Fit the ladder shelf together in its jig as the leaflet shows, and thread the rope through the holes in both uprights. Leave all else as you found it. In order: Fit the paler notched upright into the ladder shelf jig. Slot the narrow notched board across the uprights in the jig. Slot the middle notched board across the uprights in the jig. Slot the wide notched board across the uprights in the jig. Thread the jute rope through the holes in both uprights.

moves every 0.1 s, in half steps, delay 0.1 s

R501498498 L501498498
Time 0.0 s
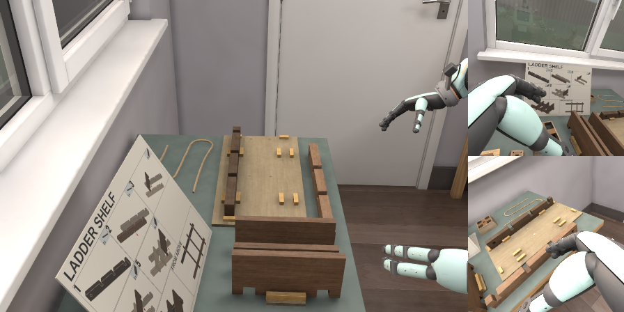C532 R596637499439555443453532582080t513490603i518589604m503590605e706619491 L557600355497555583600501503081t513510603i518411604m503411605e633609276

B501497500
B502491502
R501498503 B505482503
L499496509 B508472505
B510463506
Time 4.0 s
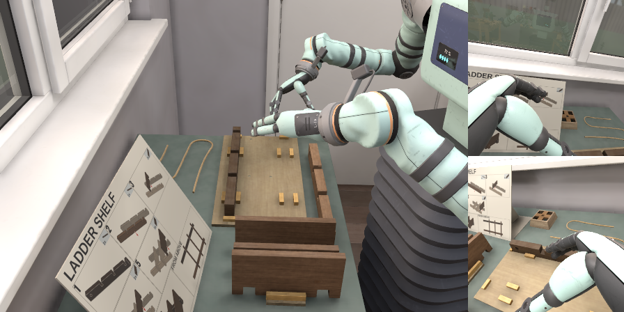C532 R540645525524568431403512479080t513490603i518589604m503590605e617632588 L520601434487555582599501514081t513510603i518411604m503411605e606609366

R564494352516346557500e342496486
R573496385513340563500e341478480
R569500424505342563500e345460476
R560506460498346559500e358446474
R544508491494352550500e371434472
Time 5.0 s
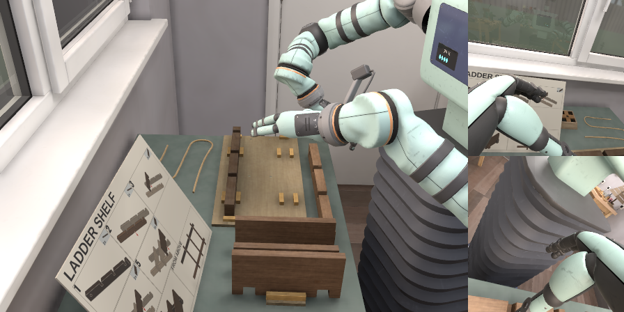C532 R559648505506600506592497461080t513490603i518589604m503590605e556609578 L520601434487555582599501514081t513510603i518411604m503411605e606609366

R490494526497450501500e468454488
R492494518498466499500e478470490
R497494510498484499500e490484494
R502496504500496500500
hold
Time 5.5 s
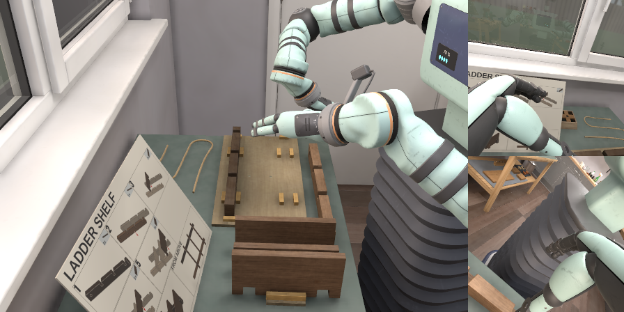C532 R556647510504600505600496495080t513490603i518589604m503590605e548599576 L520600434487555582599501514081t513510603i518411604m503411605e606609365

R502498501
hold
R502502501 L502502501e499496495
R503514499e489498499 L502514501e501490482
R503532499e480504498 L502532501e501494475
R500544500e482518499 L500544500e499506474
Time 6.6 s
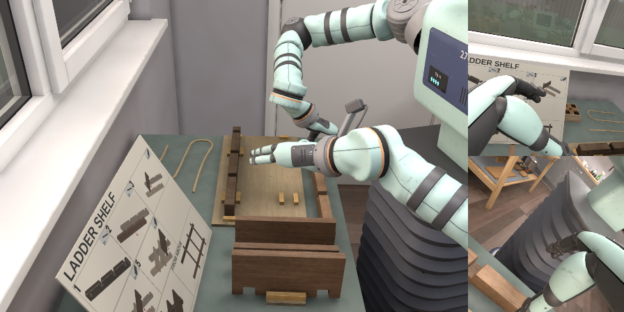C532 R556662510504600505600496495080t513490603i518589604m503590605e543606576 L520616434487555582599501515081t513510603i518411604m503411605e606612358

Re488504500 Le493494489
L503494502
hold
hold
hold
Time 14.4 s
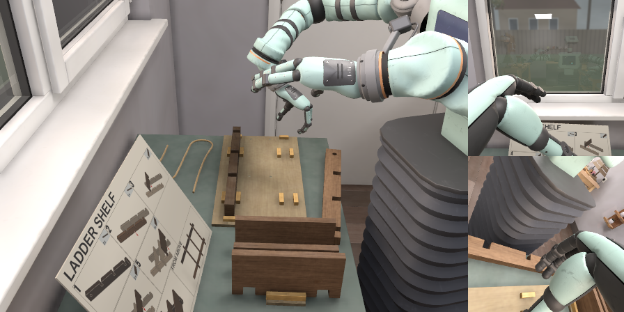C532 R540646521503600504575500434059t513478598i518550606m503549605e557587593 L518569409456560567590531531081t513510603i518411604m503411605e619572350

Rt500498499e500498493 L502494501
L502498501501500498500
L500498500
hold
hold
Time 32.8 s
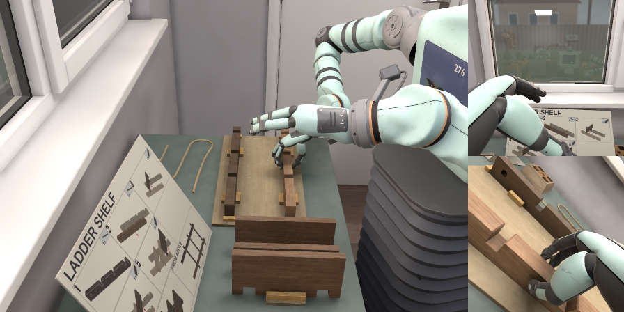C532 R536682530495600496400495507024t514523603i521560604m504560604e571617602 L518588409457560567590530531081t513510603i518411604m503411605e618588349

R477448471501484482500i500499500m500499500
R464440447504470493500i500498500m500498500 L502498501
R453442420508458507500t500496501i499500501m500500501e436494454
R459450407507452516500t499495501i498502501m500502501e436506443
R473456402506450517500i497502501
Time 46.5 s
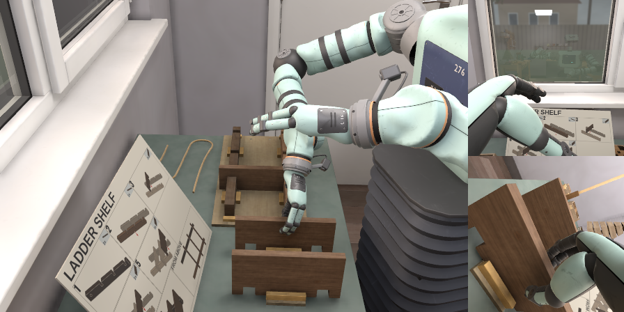C532 R527674456466594490504491401033t513517604i518563605m503562605e537620555 L518588409457560567590530531081t513510603i518411604m503411605e619588349

hold
Rt500504500i500494500m500495500
Rt500507501i501495501m500494500
Rt501516497i501490498m500491497
Rt502519495i501490498m500491497
Rt503519493i500490497m500491496
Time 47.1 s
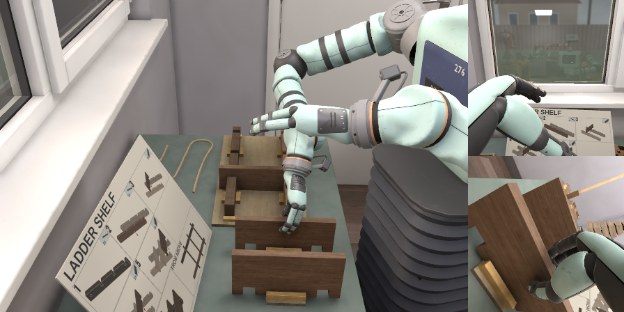C532 R527674456466594490504491401016t514526604i519555605m503555603e537620555 L518588409457560567590530531081t513510603i518411604m503411605e619588349

Rt503518492i500491497m501491496
Rt502518492
Ri499491497
Rt501517492
hold
hold
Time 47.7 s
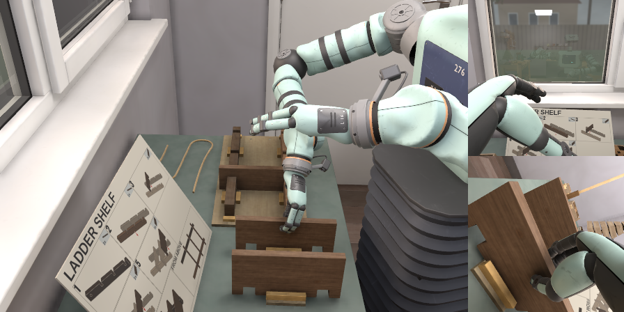C532 R527674456466594490504491401010t515530602i519554604m504553603e537620555 L518588409457560567590530531081t513510603i518411604m503411605e619588349

R502482501
R501462503
R501434503
R500412507
R499404534
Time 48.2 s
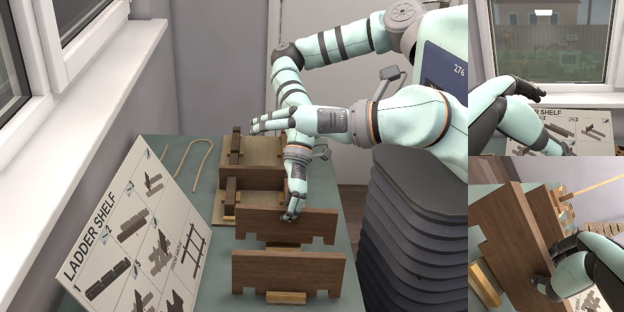C532 R527664456466593490504490401010t515530602i519554604m504553603e536615556 L518588409457560567590530531081t513510603i518411604m503411605e619588349

R495412564e497420565
R492442599498500499500e520432594
R488476625e544446617
R488494638
R487500640501500498500
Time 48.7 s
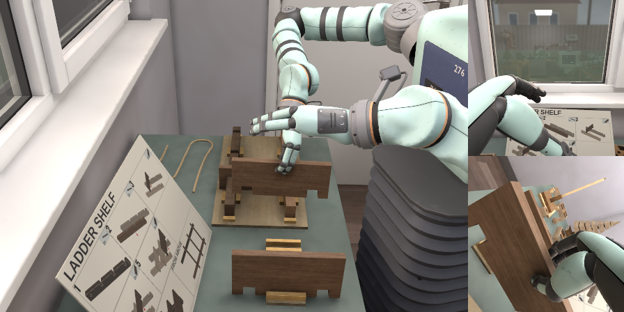C532 R524649483466593489504489401010t515530602i519554604m504553603e543595582 L518588409457560567590530531081t513510603i518411604m503411605e619588349

R487500640
R488498638501500498500
R488498638
R485500639501500498500
R484502636
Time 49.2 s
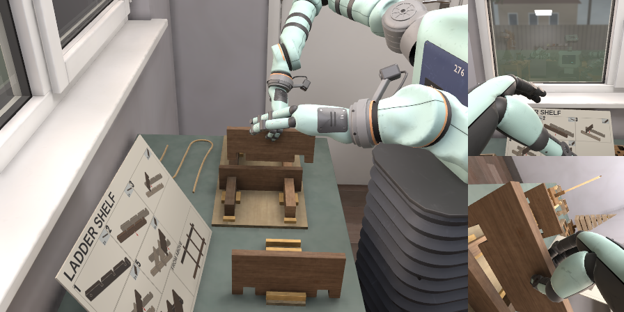C532 R521649517467594489504490401010t515530602i519554604m504553603e562580601 L518588409457560567590530531081t513510603i518411604m503411605e619588349

R486510633
R488530609
R492548578
R497550542501502498500
R499538513
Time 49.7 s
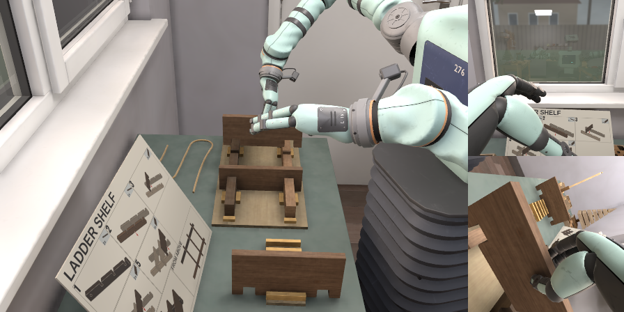C532 R518658545468594489504489401010t515530602i519554604m504553603e577577608 L518588410457560567590530531081t513510603i518411604m503411605e618588349

R502518504
hold
hold
R503496499
hold
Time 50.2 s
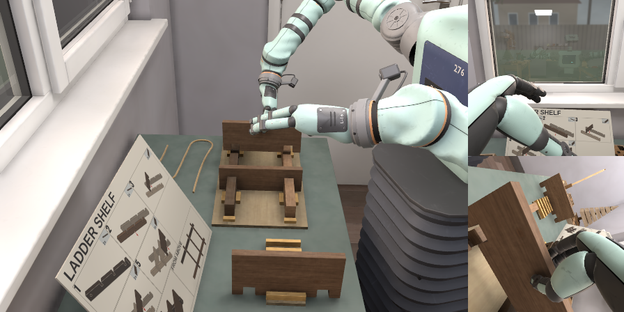C532 R518661545468594489503490401010t515530602i519554604m504553603e576579608 L518588409457560567590530531081t513510603i518411604m503411605e618588349

R500500500502496501500
R500504500501492503500
R500510500501494503500
R502514501502496501500
R504518500
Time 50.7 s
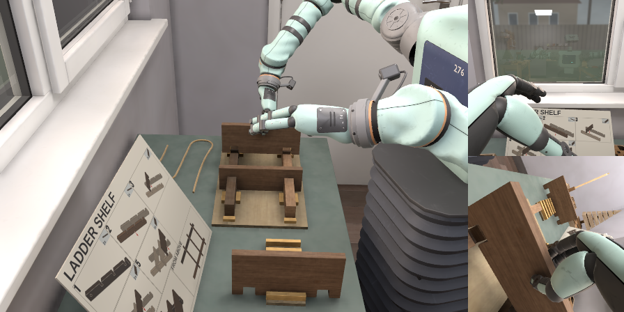C532 R518664545468594489508491401010t515530602i519554604m504553603e575581608 L518588409457560567590530531081t513510603i518411604m503411605e618588349

R503518499
R502518501
R503518499
R503518499
R502518501
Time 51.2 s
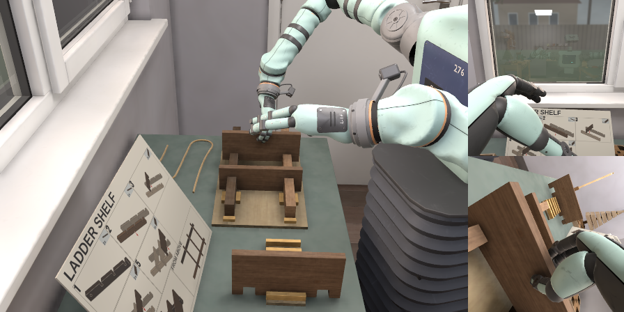C532 R518670545468594489508491401010t515530602i519554604m504553603e573584608 L518588409457560567590530531081t513510603i518411604m503411605e618588349

R503518499
R503514499
R502506501
hold
hold
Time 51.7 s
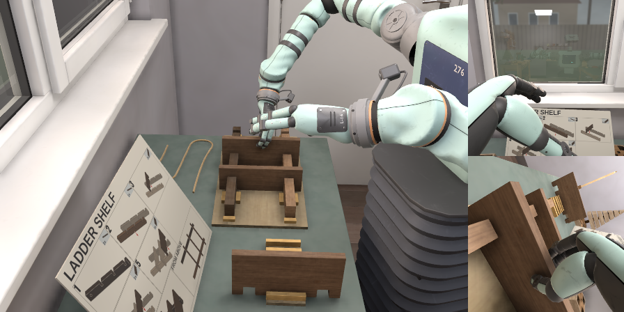C532 R518674545468594489508491401010t515530602i519554604m504553602e572588607 L518588409457560567590530531081t513510603i518411604m503411605e618588349

Rt500509497i499495499m500496499e505506503
Rt500501500i500499500m500499500
R503494499t500499500i500501500m500501500
R503492499t500499500i500502500m500502500
R502480501t500499500i500502500m500502500
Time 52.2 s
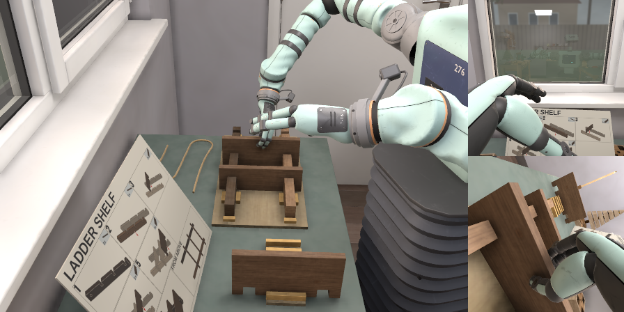C532 R518673545468594489508491401014t515528603i519556605m504554603e573588608 L518588409457560567590530531081t513510603i518411604m503411605e618588349

R501464498t500498500i500503500m500503500
R502444485t499491501i500506500m500506501
R504430465t498490501i499505500m499506501
R509442429m499504502
R510462395t499495501m499502501
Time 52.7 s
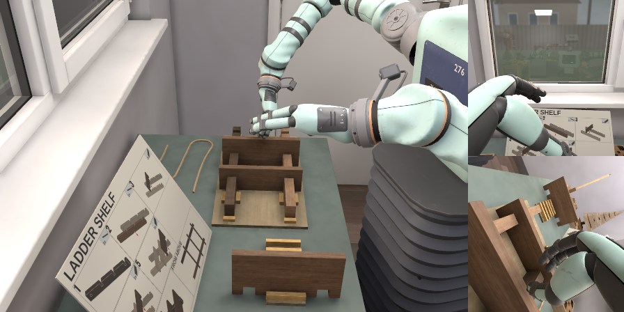C532 R518660537467594489508491401029t514519604i519562605m504561604e573581607 L518588409457560567590530531081t513510603i518411604m503411605e618588349

R509476380t499497501m500501501
R509482376499502502500
R512484375m500501500
R512484375e427550442
R511486377e429560431
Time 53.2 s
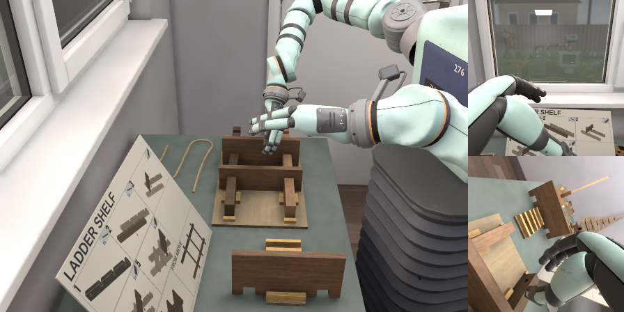C532 R520656507467594489508491401033t513516605i518562605m504562605e557585598 L518588409457560567590530531081t513510603i518411604m503411605e618588349

R511486377497504501500
R511484377
R511486377
R509490380499502502500
R509492383
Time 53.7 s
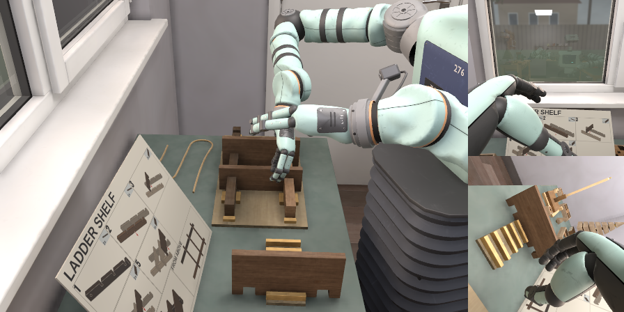C532 R522653472467594489507491401033t513516605i518562605m504563605e539599575 L518588409457560567590530531081t513510603i518411604m503411605e618588349

R510496386
R508500389498502499500
R508504394498504499500
R509508399
R508508405499502502500
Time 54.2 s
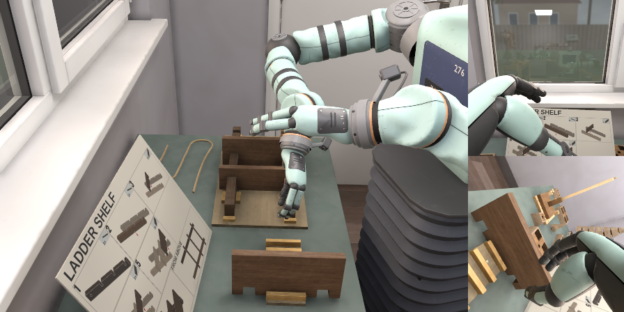C532 R524653438466594489505490401033t513516605i518562605m504563605e531607539 L518588409457560567590530531081t513510603i518411604m503411605e619588349

R507506416
R504504440
R503504463
R500502484
hold
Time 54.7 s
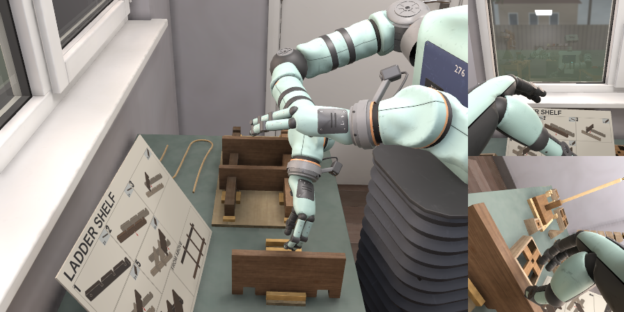C532 R525655423466593490504490401033t513516605i518562605m504563605e533609524 L518588409457560567590530531081t513510603i518411604m503411605e618588349

hold
hold
R501506503
R501518503
R502532504
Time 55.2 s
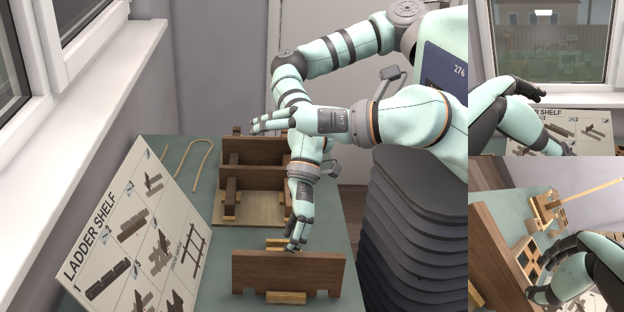C532 R525656423466593489504490401033t513516605i518562605m504563605e533609524 L518588409457560567590530531081t513510603i518411604m503411605e619588349

R502540504
R501538503
R501532503
R503524502
R503518502
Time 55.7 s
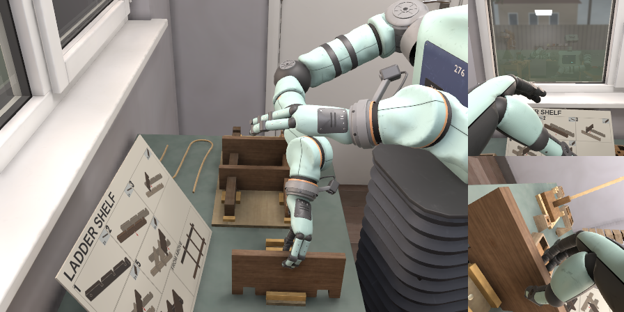C532 R525667423466593489504490401033t513516605i518562605m504563605e536617523 L518588409457560567590530531081t513510603i518411604m503411605e619588349

R501508503
R501500503
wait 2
Rt500509500i500496500m500495501
Rt501514498i501490498m500491497
Rt502519495m500491497
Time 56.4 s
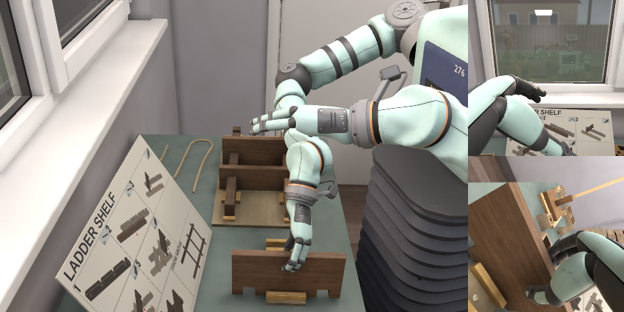C532 R525669423466593489504490401028t513520605i518560605m504561605e536618523 L518588409457560567590530531081t513510603i518411604m503411605e619588349

Rt503519494i500490498m500491497
Rt503518492i499491497m500491496
Rt502518492
hold
hold
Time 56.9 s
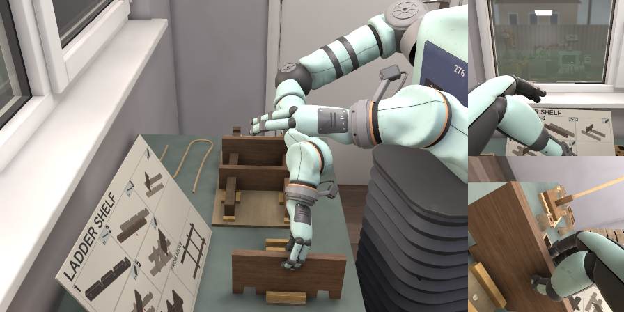C532 R525669423466593489504490401010t515531602i519554604m503553603e536618523 L518588409457560567590530531081t513510603i518411604m503411605e619588349

Rt501517492
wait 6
Re507514500
R503494502e521546503
Re538572501
Re549580496
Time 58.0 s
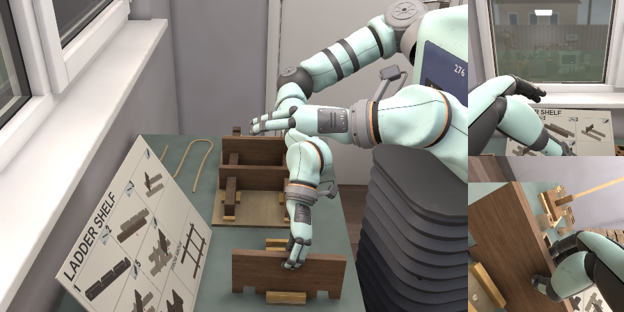C532 R525669423466593489504490401010t515531602i519554604m503554603e541626524 L518588409457560567590530531081t513510603i518411604m503411605e619588349

Re554576490
R501492503e549558487
R501478503e525524489
R502456501e497492494
R502428501e467460497
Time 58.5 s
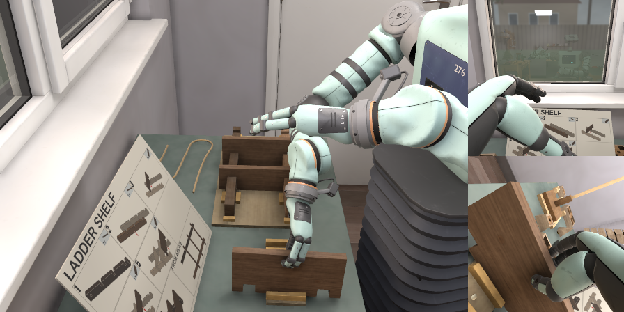C532 R525667423466594489504490401010t515531602i519555604m503554603e550638522 L518588409457560567590530531081t513510603i518411604m503411605e619588349

R500406507e455442502
R502392517e458442506
R502398540
R499428582
R496458615
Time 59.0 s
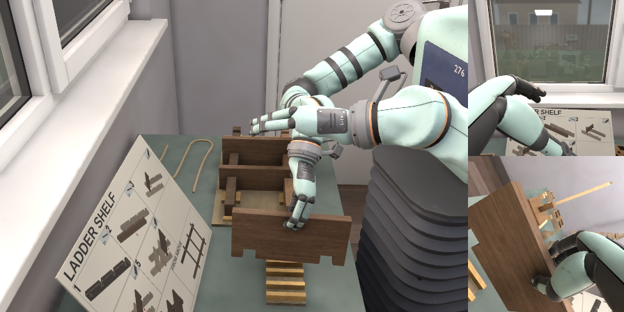C532 R525644427466593489504490401010t515531602i519555604m503553602e540626525 L518588409457560567590530531081t513510603i518411604m503411605e618588349

R495482633
R496494640501502498500
R496500640e525504630
R495500638501500498500e538500630
R497500639e548488634
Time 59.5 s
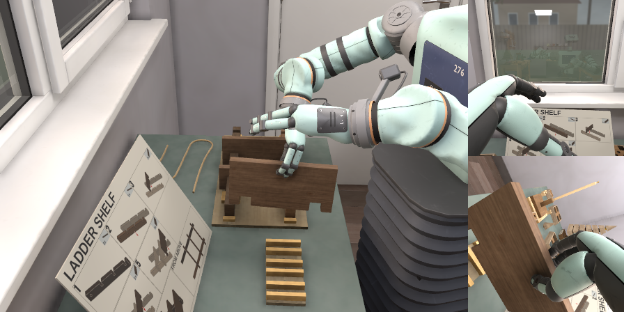C532 R524639461466593489504489401010t515531602i519555604m503553602e541626557 L518588409457560567590530531081t513510603i518411604m503411605e619588349

R497500639e559476631
R497498639502500497500e574480621
R495498638e584476610
R495500638e591464603
R497500639e599456593
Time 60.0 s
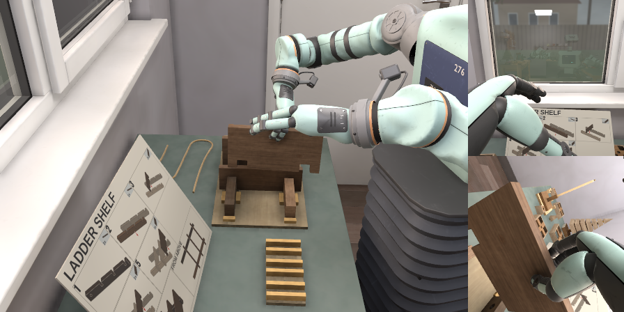C532 R522639502467594489504489401010t515531602i519555604m503553602e565619596 L518588409457560567590530531081t513510603i518411604m503411605e619588349

R497498639e600456578
R495498638e597462560
R495498638e589476542
R495498638
R495500638
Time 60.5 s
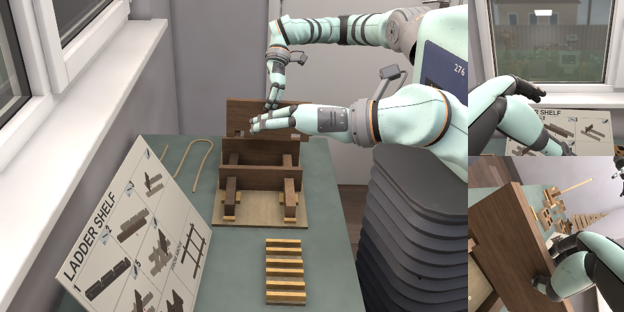C532 R521639539467594488504489401010t515531602i519555604m503553602e591612611 L518588409457560567590530531081t513510603i518411604m503411605e618588349

R495504633
R495516629
R497536609
R498560572
R500568539502500497500
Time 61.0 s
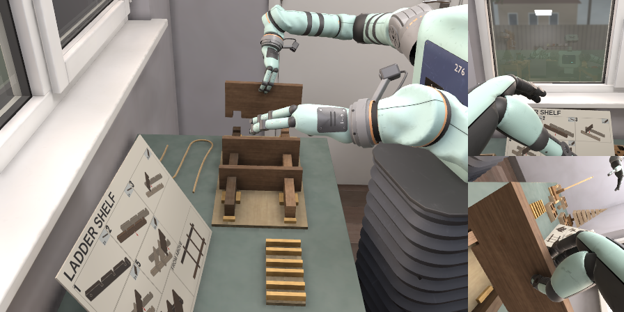C532 R520643570467594488504489401010t515531602i519555604m503553602e601613613 L518588410457560567590530531081t513510603i518411604m503411605e618588349

R502554517
R502534504
R503514499502502501500
hold
hold
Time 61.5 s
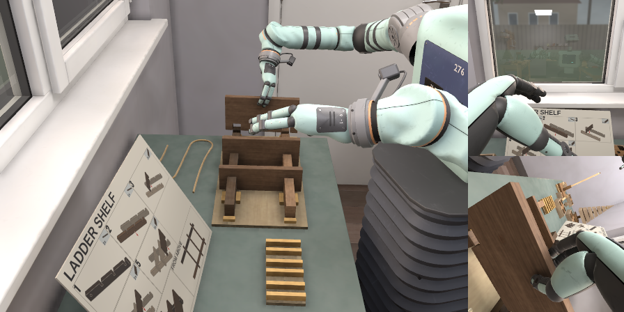C532 R520656575468594489504490401010t515531602i519555604m503553602e602620610 L518588410457560567590530531081t513510603i518411604m503411605e618588349

hold
hold
hold
R502494497
hold
R503496499
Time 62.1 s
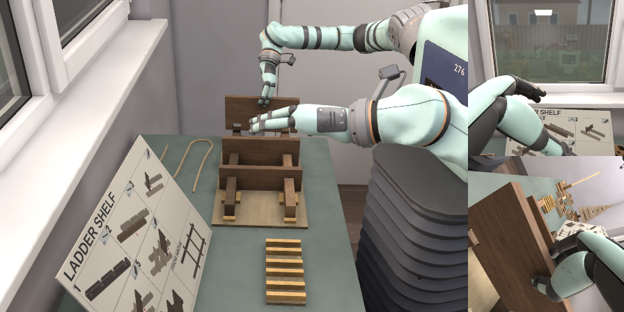C532 R520656575468594489504490401010t515531602i519555604m503553602e602619611 L518588410457560567590530531081t513510603i518411604m503411605e618588349

hold
hold
R502498501500496500500
R502502501502492501500
R500508500503492499500
R500512500503492499500
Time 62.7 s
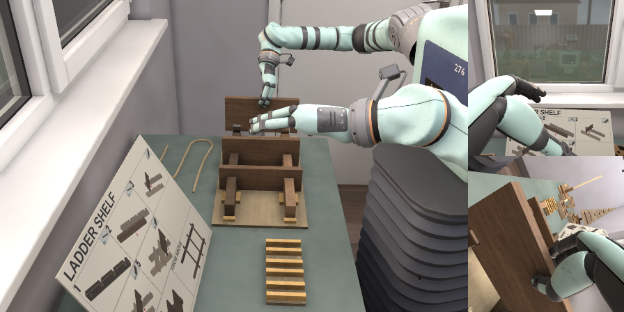C532 R520658575469594489508491401010t515531602i519555604m503553602e600620610 L518588410457560567590530531081t513510603i518411604m503411605e618588349

R502516501
R503518499
R503518499
R503518499
R503520499
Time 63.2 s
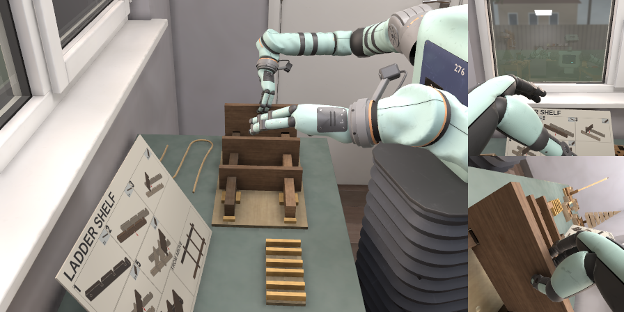C532 R519664575469594489510491401010t515531602i519555604m503553602e600623609 L518588410457560567590530531081t513510603i518411604m503411605e618588349

R503520499
R503518499
R502514501
R503508499
hold
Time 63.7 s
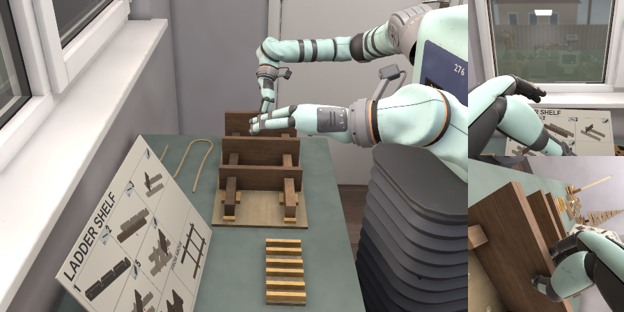C532 R519669575469594489510491401010t515531602i519555604m503553602e600626607 L518588410457560567590530531081t513510603i518411604m503411605e618588349

R503498499
hold
Rm500496498
Rt500513495i499495499m500495497
Rt499499501i499507503m501488490
Rt498480504i497522503m502482476
Rt498463502i497530501m502483466
Rt499467500i496527497m502487467
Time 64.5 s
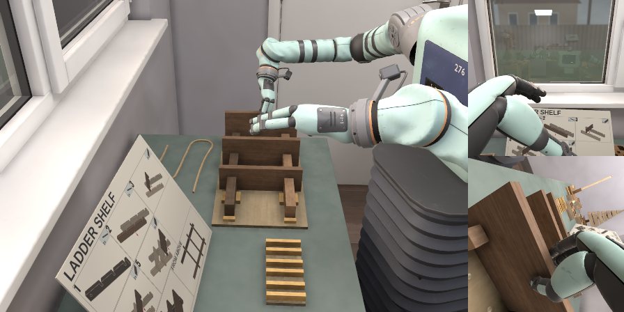C532 R520669575469594489510492401018t514525604i518562607m503549597e600626607 L518588409457560567590530531081t513510603i518411604m503411605e618588349

Rt499475497i496515496
Rm501493481
Rm500498492
R501500503
Rt500499500m500500499
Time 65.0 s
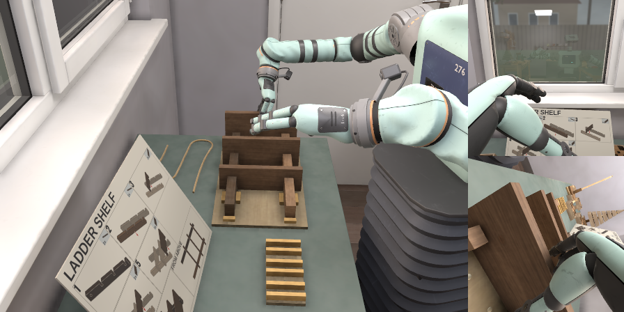C532 R520669576469594489510492401058t512490603i513585605m505537561e600626607 L518588410457560567590530531081t513510603i518411604m503411605e618588349

Rt500503501i500499500m500500501
R502486497t501509499i500494498
R503470499t501514495i500489491
R499446497500502500500t500515489i500491490
R494424494501508498500t500512488i500491487
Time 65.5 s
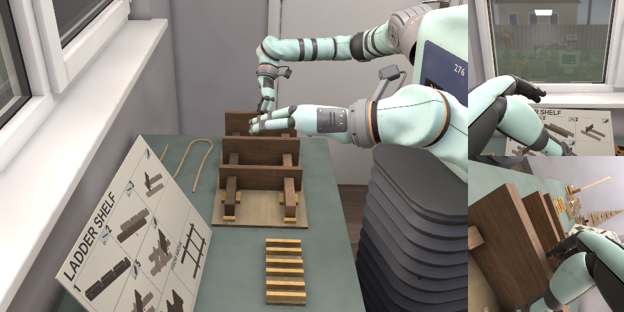C532 R519665575469594489510492401042t513501601i513575601m505536562e600623609 L518588409457560567590530531081t513510603i518411604m503411605e618588349

R480438479498522496500t500511491i500491492
R463468465495538493500t501511496i501490496
R453490457493548492500t501510498i501490499
R452498454493550492500t501511499i501489500
R452500454493550492500t500500499i500499499e471508490
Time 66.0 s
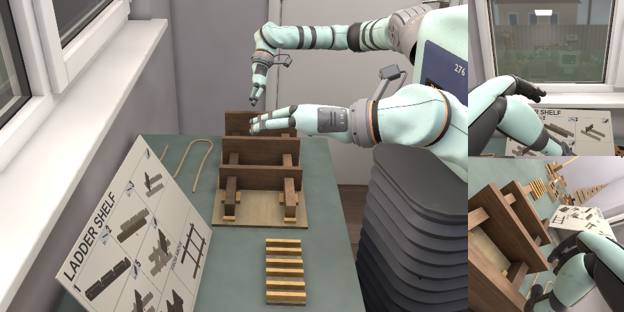C532 R512655569472596494483490402021t514516591i514563592m505536562e596619610 L518588409457560567590530531081t513510603i518411604m503411605e618588349

R453500457493552492500t499495500i500501500e467506490
R452500454495552493500t500498500i500497500e461504487
R452502454495550493500t500501500
R451506456495550493500t501504500
R453512457493552492500t500505500
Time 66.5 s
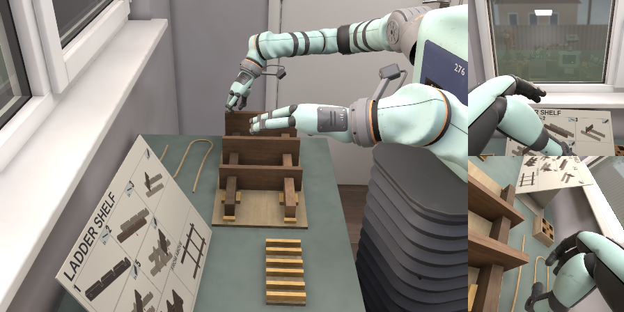C532 R498656557480598501439488421016t514518591i514557592m505536562e585619607 L518588409457560567590530531081t513510603i518411604m503411605e618588349

R455520458492552493500
R456532461494550494500t500504500
R457542462495550493500t500500499i500498499
R459550463496552491500t500498500i500499500
R459558463496552491500t500499500
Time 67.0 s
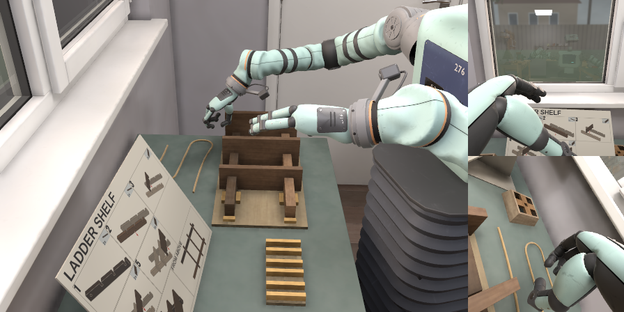C532 R485665545490600503407492464010t514523590i515554591m505536562e570631592 L518588409457560567590530531081t513510603i518411604m503411605e618588349

R461562464495550493500t501503499i501497499m500500499
R464560466495546493500t501502500i500501500m500500501
R470552471497542494500
R478540478498532496500m500500501
R486526485499520497500
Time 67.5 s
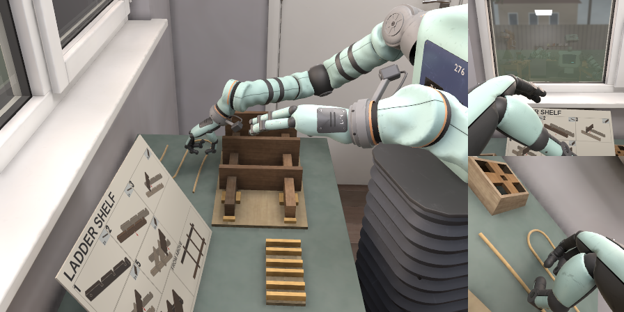C532 R475681537499600500400499506009t515524590i515555591m505536563e562642573 L518588409457560567590530531081t513510603i518411604m503411605e619588349

R495512493501512498500
hold
hold
R502498501
hold
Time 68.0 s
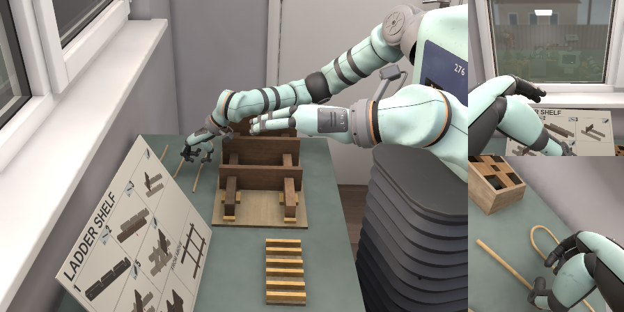C532 R473684535500600500401500513009t515524590i515555591m505536563e561642570 L518588409457560567590530531081t513510603i518411604m503411605e619588349

R502502501
R502512501
R502526501
R502538501
R502542501
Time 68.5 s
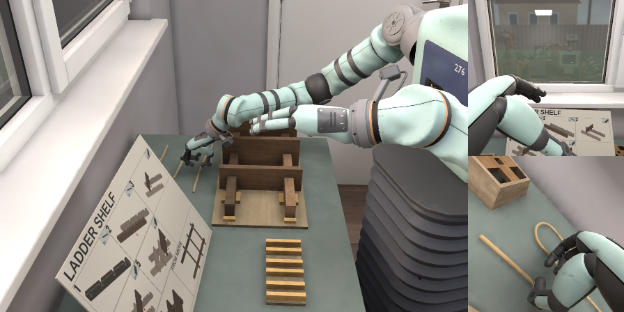C532 R473689535500600500401500513009t515524590i515555591m505536563e561643570 L518588409457560567590530531081t513510603i518411604m503411605e619588349

R502532501
R503520499
hold
hold
hold
hold
